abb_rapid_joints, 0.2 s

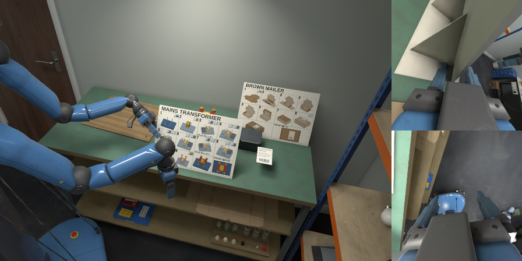R joints 3 27 81 0 -108 -3, 590 -241 997, 0 0 -100, 0 -100 0, 94. L joints 3 21 73 51 -70 -33, 657 86 996, 43 -71 -56, -51 -70 50, 45. Torso joints 799. Base. Camera 389 -942 1936, 32 69 -65, 92 -38 4
T_ROB_R: MoveAbsJ [2.9,27.0,81.2,0.0,-108.2,-2.9], vmax, fine, tool0;
T_ROB_R: g_MoveTo 94.0;
T_ROB_L: MoveAbsJ [3.4,20.6,73.3,51.4,-69.6,-33.1], vmax, fine, tool0;
T_ROB_L: g_MoveTo 45.1;
Set_torso [799.0];
Set_base [0.0,0.0,0.0];

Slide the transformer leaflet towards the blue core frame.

T_ROB_R: MoveAbsJ [2.9,27.0,81.2,0.0,-108.3,-2.9], vmax, fine, tool0;
T_ROB_L: MoveAbsJ [3.8,19.9,74.4,51.4,-70.2,-33.1], vmax, fine, tool0;
Set_base [-0.1,0.1,0.0];
